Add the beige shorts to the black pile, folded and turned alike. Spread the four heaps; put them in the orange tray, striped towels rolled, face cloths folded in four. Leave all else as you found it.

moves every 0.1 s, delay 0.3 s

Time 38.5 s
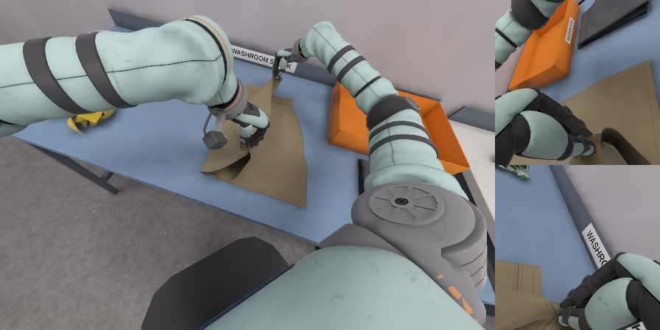C559 R535593406487599503454491588000t514531605i518541605m504539605e588561320 L507576306491600502408493461000t514464605i518452606m504454606e420536271 E471549

R484497503 B488489500
R485497502 B489489500
R486498502 B489490500
R486498503 B490491500
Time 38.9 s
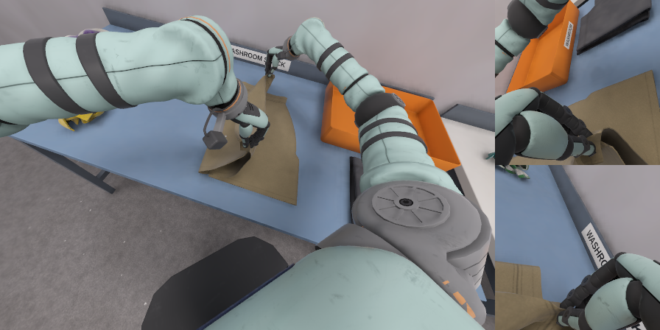C559 R528593408487599503454491588000t514531605i518541605m504539605e582562323 L507576306491600502408493461000t514464605i518452606m504454606e420536271 E471549

R486497502 B491491500
R487498502 B491491499
R489498502 B491492499
R490497501 B492493500
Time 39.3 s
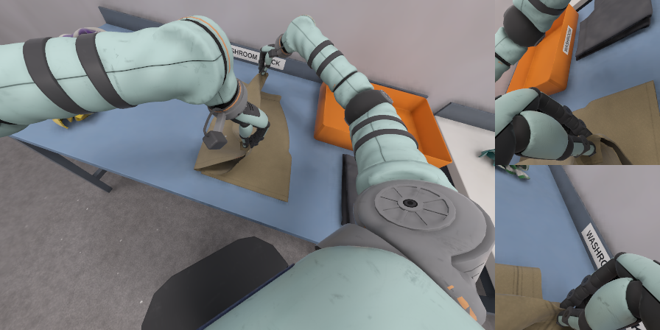C559 R523593410487599503454491588000t514531605i518541605m504539605e577562326 L507575307491600502408493461000t514464605i518452606m504454606e421536271 E471549

R491497500 B494493500
R492498501 B495494500
R493499501 B495495500
R494497500 B496496500
